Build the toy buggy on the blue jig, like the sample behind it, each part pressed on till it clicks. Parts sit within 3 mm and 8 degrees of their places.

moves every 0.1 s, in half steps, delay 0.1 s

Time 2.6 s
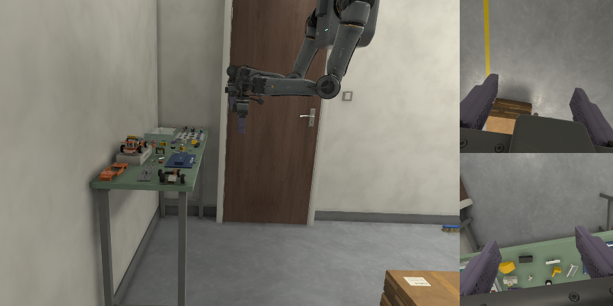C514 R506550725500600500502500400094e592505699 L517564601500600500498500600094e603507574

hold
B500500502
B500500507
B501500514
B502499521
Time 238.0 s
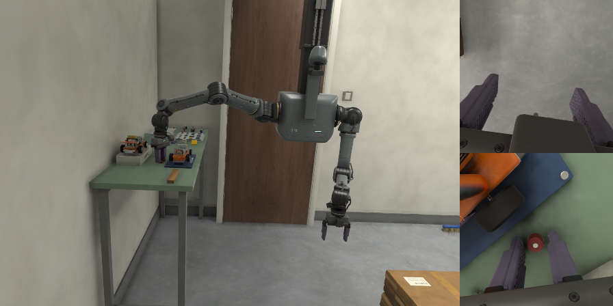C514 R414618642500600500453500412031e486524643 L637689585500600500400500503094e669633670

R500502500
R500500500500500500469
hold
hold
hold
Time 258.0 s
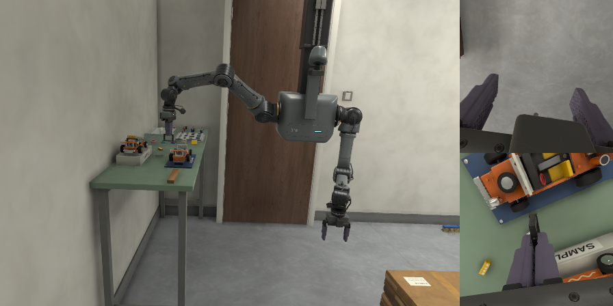C514 R424584662499600500485500401006e498499648 L637689585500600500400500503094e669633669

R572488416500476498500e571486439
R566506423500478498500e563498445
R549530444500486500500e542512454
R528550467500492500500e520524465
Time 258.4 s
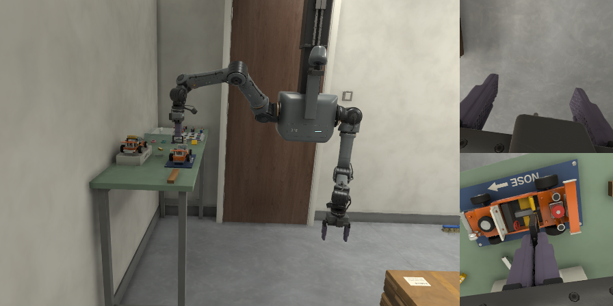C514 R438585645500600500500500400006e512499635 L637688584500600500400500503094e669632669

R511552487
R502540498500498500500
R498522500
hold
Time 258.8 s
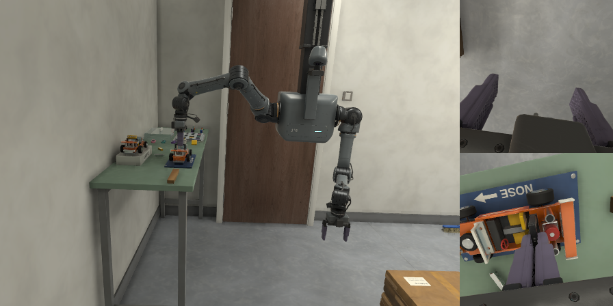C514 R440594644500600500502500400006e511504631 L637688585500600500400500503094e669633670

hold
hold
R502502502
R502504502500502500500
R502508500
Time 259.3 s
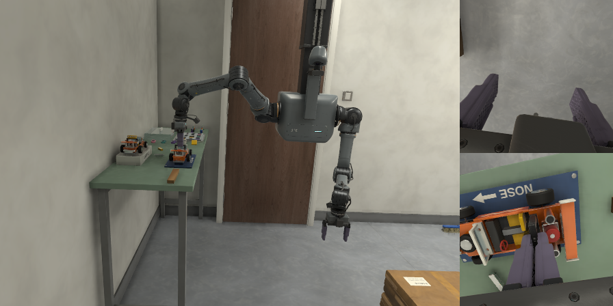C514 R440595644500600500501500400006e511504631 L637689585500600500400500503094e669633670

R500510500
R500510500
R500508500
R500506500
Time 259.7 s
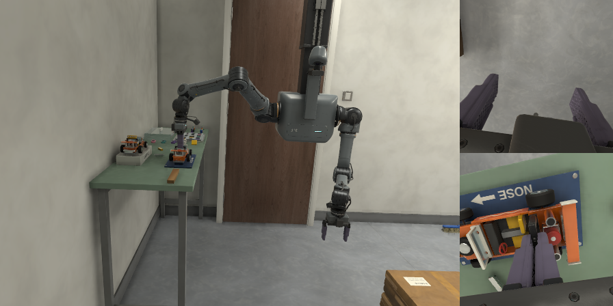C514 R440597644500600500501500400006e511505631 L637689585500600500400500503094e669633670

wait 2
R502510502
R502516502
R504520502
R504526504500500498500
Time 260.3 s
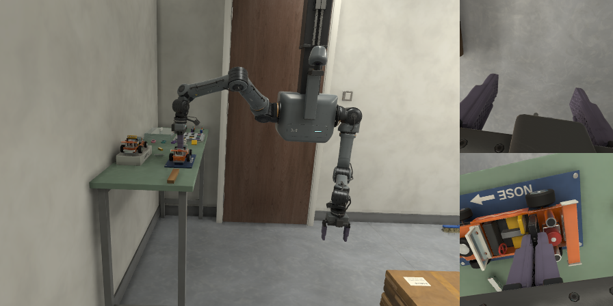C514 R440597644500600500501500400006e511505630 L637688584500600500400500503094e669633670

R504528504
hold
hold
R504520504
R502512502500500500500
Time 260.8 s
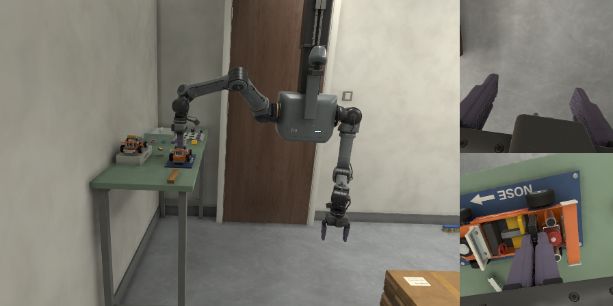C514 R440597644500600500501500400006e511505630 L636689584500600500400500503094e669633670

R502506502
R500500500500500500510
R500500500500500500505
hold
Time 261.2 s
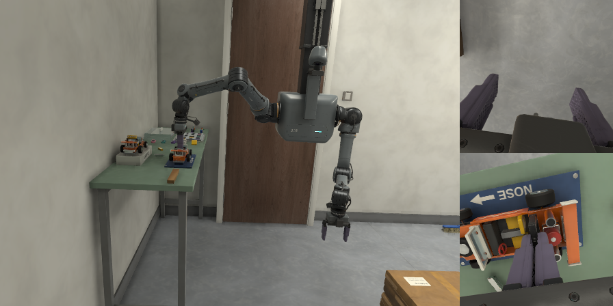C514 R440597644500600500501500400006e511505630 L637688585500600500400500503094e669633670

hold
hold
hold
hold
hold
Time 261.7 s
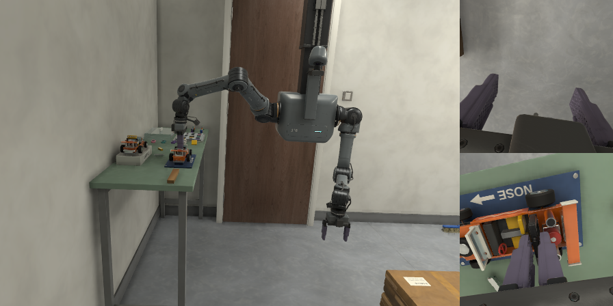C514 R440597644500600500501500400011e511505630 L637688585500600500400500503094e669633670

R500494500
R500472502500502500500
R496452506500506500500e509470518
R483452525500526500500e494466532
R468464544500548500540e476472541
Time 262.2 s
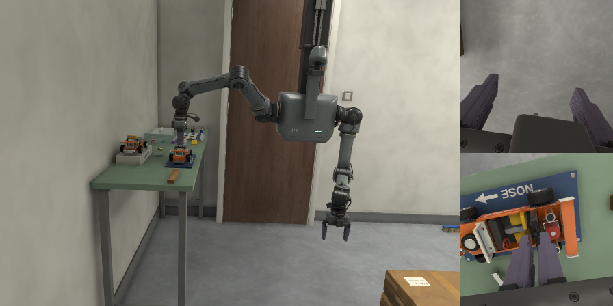C514 R439590645500600500497500400011e511500634 L637688585500600500400500503094e669633670

R461484558500562500540e466480546
R459498562500566500540
R459506562500566500540
R459510562500566500540
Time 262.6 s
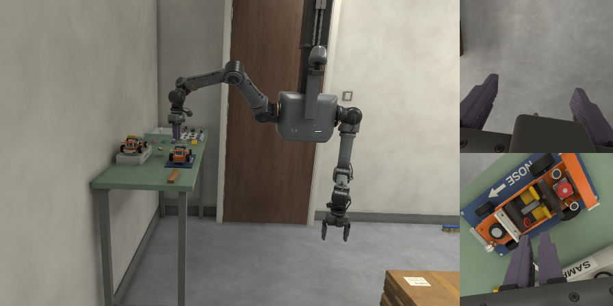C514 R431587658500600500451500413023e503497645 L637689585500600500400500503094e669633670

R459512562500568500500
R459512562500568502500
R459510560500566502500e467496558
R459510560500566500500
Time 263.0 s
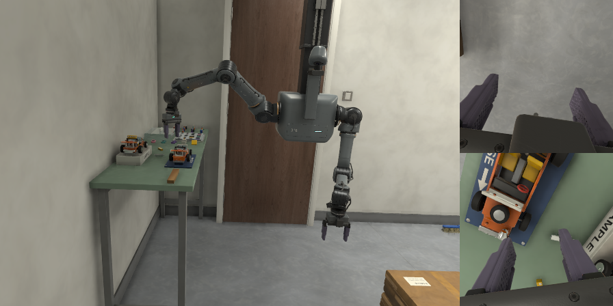C514 R422589672500600500414500449056e494497658 L637688585500600500400500503094e669633670

R459512562500566500500
R459512562500566502500
R459512562500568502500
R459512562500568500500e467522556
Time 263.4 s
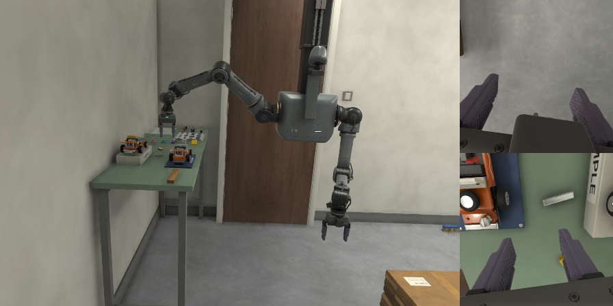C514 R413592686500600500400500498056e487498672 L637688585500600500400500503094e669633670

R459512562500566500500e462536550
R457512562500566500500e464542548
R459516560500564500500e466544552
R463518556500560500500e470546549
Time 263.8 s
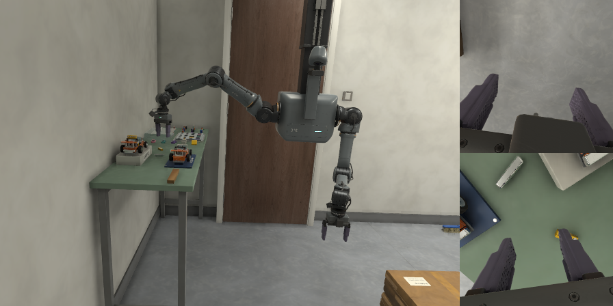C514 R403594700500600500412500548056e478507684 L637688585500600500400500503094e669632670

R472518543500548502500e476542539
R479516529500534502500e477548525
R477514525500526504500e467578526
R487522519500520500500e471580525
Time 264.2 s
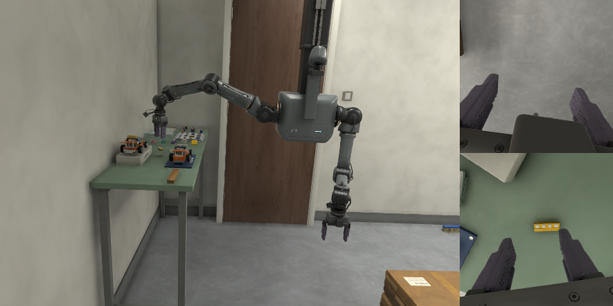C514 R397598708499600500433500574056e472520691 L637688585500600500400500503094e669633670

R500538508500512496500e485548515
R500534504500508498500e496516500
hold
hold
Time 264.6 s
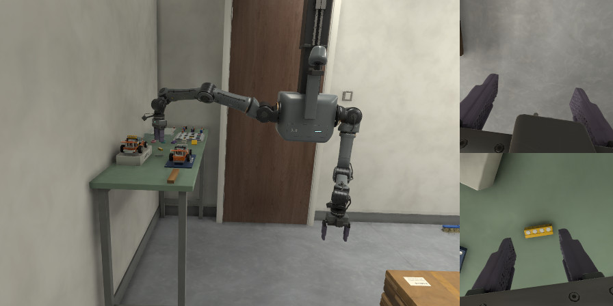C514 R397605711500600500440500580056e470527693 L637689585500600500400500503094e669633670

hold
hold
hold
R500518500
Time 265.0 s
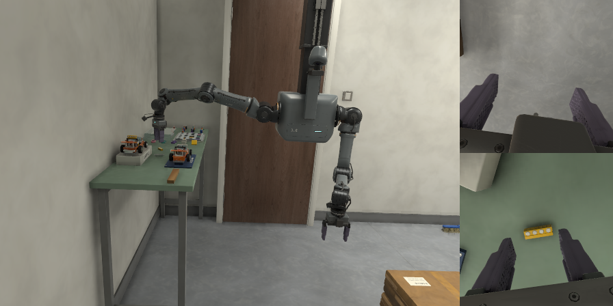C514 R396604711500600500440500580056e470526693 L637689585500600500400500503094e669633670

R498534502
R500540502
R500540502
R498536500500502502500
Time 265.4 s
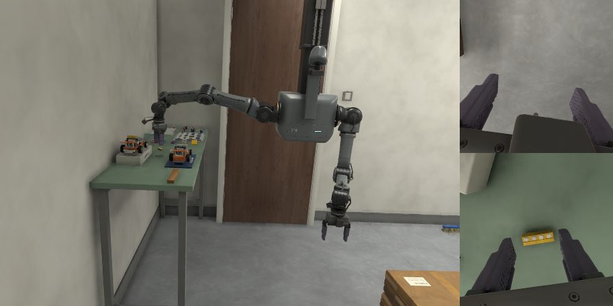C514 R396611711500600500440500580056e469531693 L637689585500600500400500503094e669633670

R500530500
R500522500500500500500
R500518500
R500510500
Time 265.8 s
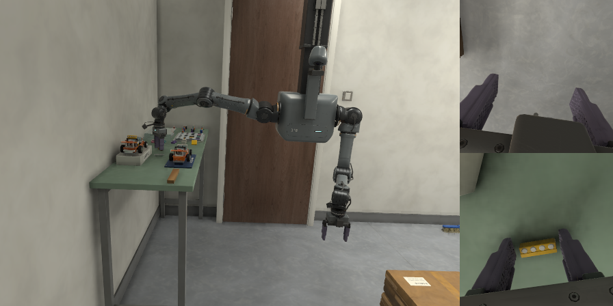C514 R396617711500600500440500580056e469534692 L637688585500600500400500503094e669633670

hold
hold
R500500500500500500460
R500500502500500500460
R500500502500500500460
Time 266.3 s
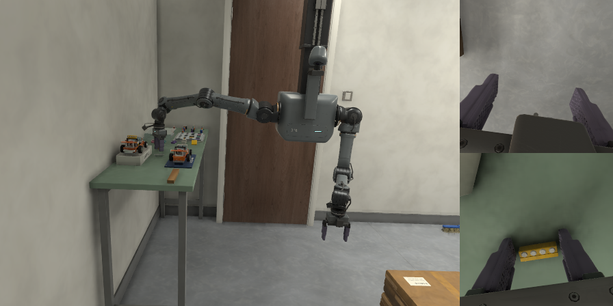C514 R396618711500600500440500580056e469534692 L637689585500600500400500503094e669633670

hold
R500500498500500500460
R500500498500500500490
R500500500500500500490
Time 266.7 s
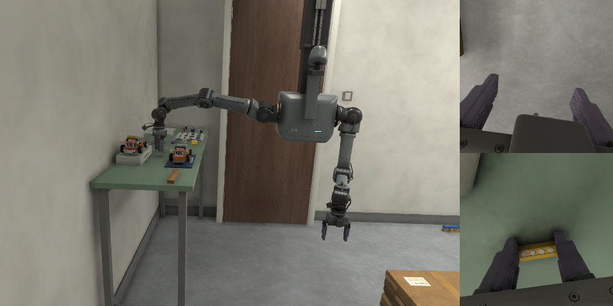C514 R396618711500600500440500580045e469534691 L637689585500600500400500503094e669633670

R500500502500500500490
hold
hold
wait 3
R500480500
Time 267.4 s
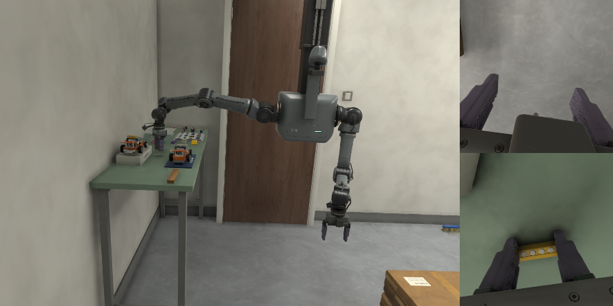C514 R396618711500600500440500580045e469534692 L637689585500600500400500503094e669633670

R500456498500502500500
R506436492506510500500
R513426481514518501500
R521432469522528503500e530432406
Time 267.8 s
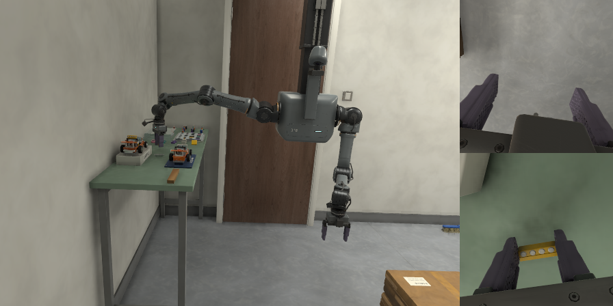C514 R397608710499600503444497583045e471525685 L637689585500600500400500503094e669633670

R528448459526538505500e539440392
R534460452530544509500e545460384
R536466452535548512500
R538472450537550514500
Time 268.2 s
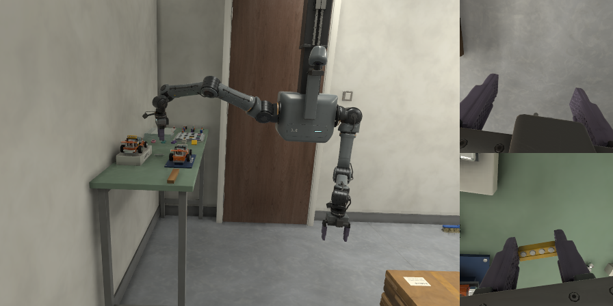C514 R403596701498597525472476593045e480515660 L637689585500600500400500503094e669633669

R539476446537550518500
R537478446537548524500
R538480448537544528500
R538480448537544530500
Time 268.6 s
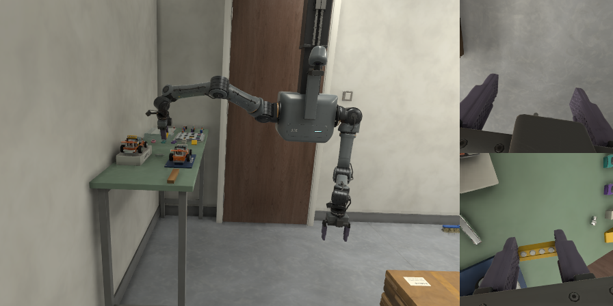C514 R412591689498585552513449585045e493518638 L637689585500600500400500503094e669633669

R537478446538542532500
R535476446536538536500
R537476446536536540500
R537476444536534542500
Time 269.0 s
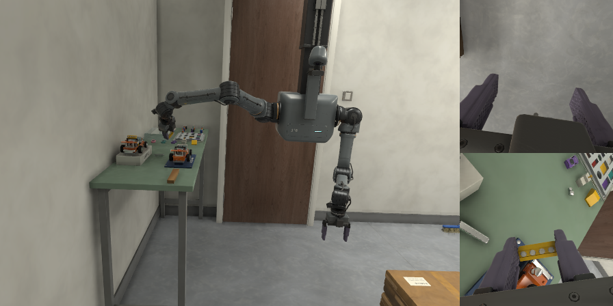C514 R420586677497566575552437558045e506524624 L637689585500600500400500503094e669633669

R537476444536530544500
R537478444536526546500
R537478444536524548500
R537480444536520550500
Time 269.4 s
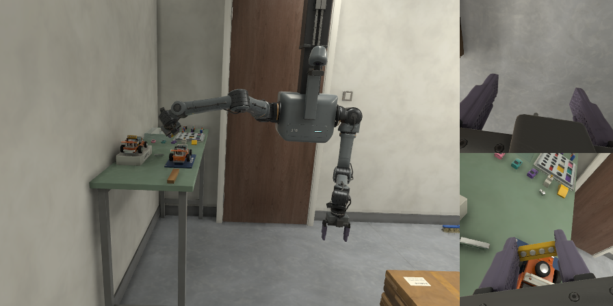C514 R428581664497542591582449526045e517533614 L637689585500600500400500503094e669633670

R537486442534516550500
R535494444534512550500
R533502446532510549500
R528518455528506541500
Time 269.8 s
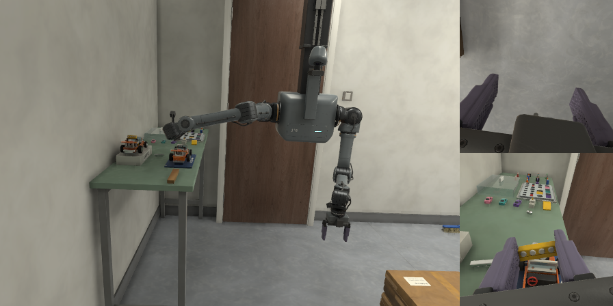C514 R436578651497514599598481506045e525548610 L637688585500600500400500503094e669633669

R520534467521502529500
R513542481513502517500
R506540494
R498528500
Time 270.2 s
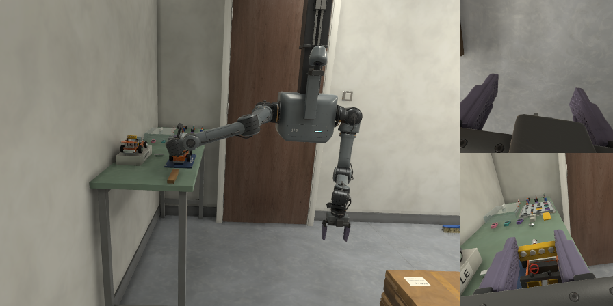C514 R441586645498500600600500502045e525559610 L637688585500600500400500503094e669633670

R498512500
hold
hold
hold
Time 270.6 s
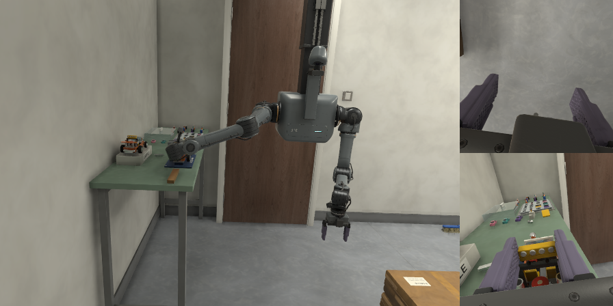C514 R440589645498500600600500502045e525559610 L637689585500600500400500503094e669633670

R498502500
R496506500
R498508500
R500508500
R500510500
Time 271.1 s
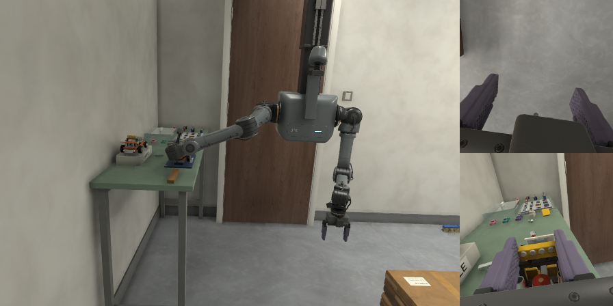C514 R440590645498500600600500502045e524560611 L637689585500600500400500503094e669633670

R500510500
hold
hold
R502510500498500500500
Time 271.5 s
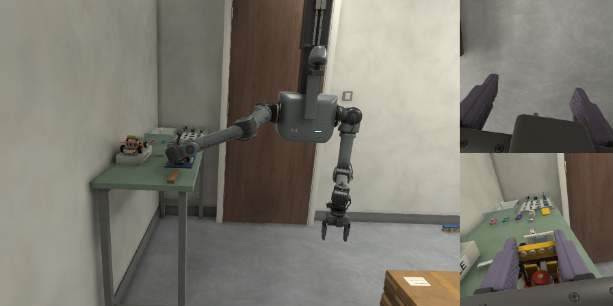C514 R440591645498500600600500502045e524560611 L637689585500600500400500503094e669633670

R502512500496500500500
R502516500494498498500
R504518502
hold
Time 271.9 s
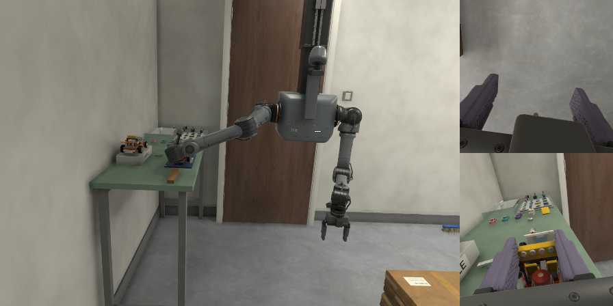C514 R440591645498500600600500502045e524560611 L636689584500600500400500503094e669633670

R504520502494500498500
hold
R504520502494498498500
hold
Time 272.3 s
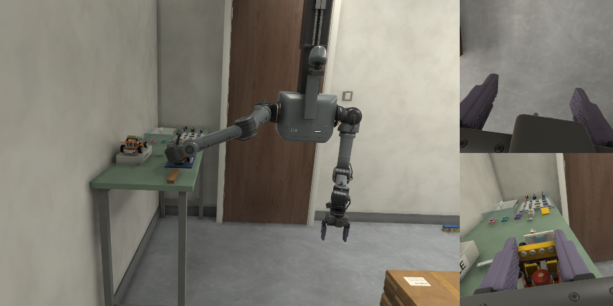C514 R440591645498500600600500502045e524560611 L636689584500600500400500503094e669633670

hold
R504514502496498498500
R502510502498498500500
R502504502
R502502502498500500510
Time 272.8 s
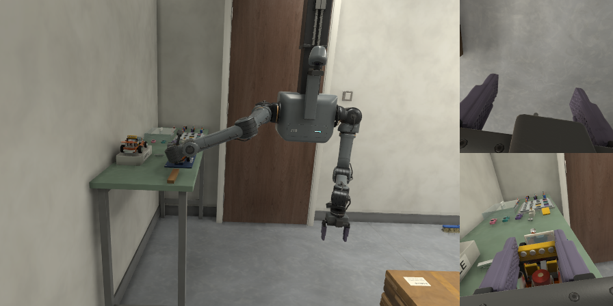C514 R440591645498500600600500502045e524560611 L637689584500600500400500503094e669633670

R502500500500500500505
hold
hold
R500500496
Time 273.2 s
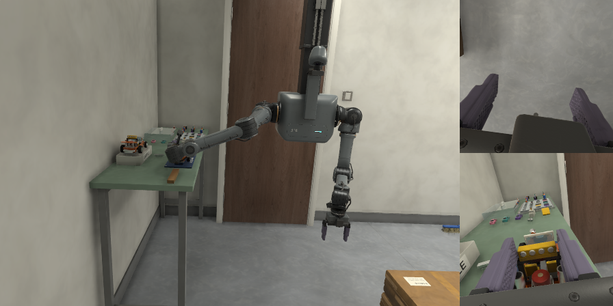C514 R440591645498500600600500502055e524560611 L637688585500600500400500503094e669633670

R499492476498500498500
R496484460494498494500
R487478477479496479500
R476478505466492464500
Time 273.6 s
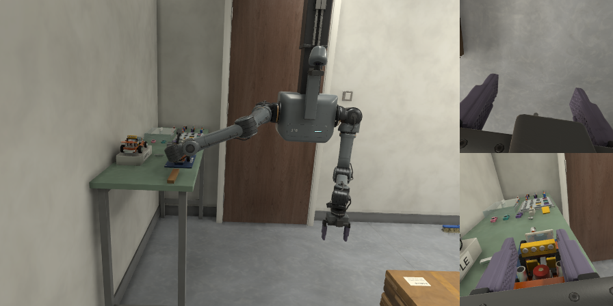C514 R439589639497504600600496504050e522554611 L637688585500600500400500503094e669633670

R467486528460486456500
R466496540456482452500
R470504543456476454500
R470510543456472456473
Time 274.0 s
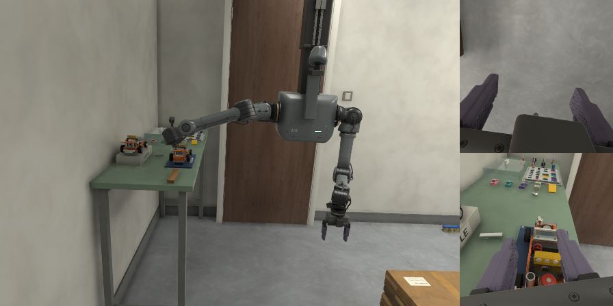C514 R432586646493538592592466521050e520532613 L637688585500600500400500503094e669633670

R468510540458468458500
R466510540458464462500e477440531
R466510540458458466500e479448531
R468508538459456470500
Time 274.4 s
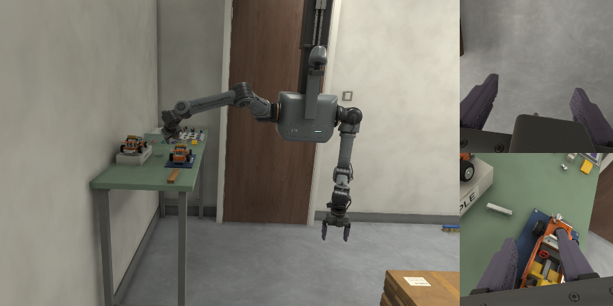C514 R425589655487568572568454556050e515518620 L637688585500600500400500503094e669633670

R468508538461452474500
R466508538461450478500
R466508538461448482500
R466508538463446486500
